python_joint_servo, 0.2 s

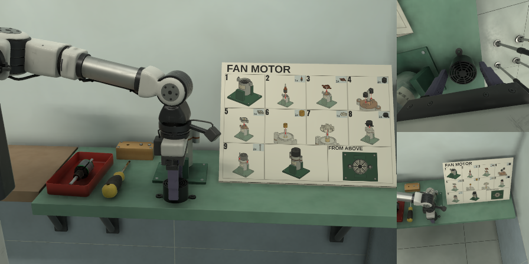R joints -10 93 100 110 91 79 -9, 577 -325 29, -1 0 -100, -100 0 1, 75. Torso joints 630. Camera -285 -422 472, 94 5 -34, 6 -100 0
arm.servo_j([-0.176, 1.617, 1.753, 1.913, 1.583, 1.387, -0.159])
arm.gripper.move(0.075)
torso.move(0.630)

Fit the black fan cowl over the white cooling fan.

arm.servo_j([-0.176, 1.611, 1.761, 1.912, 1.591, 1.380, -0.160])
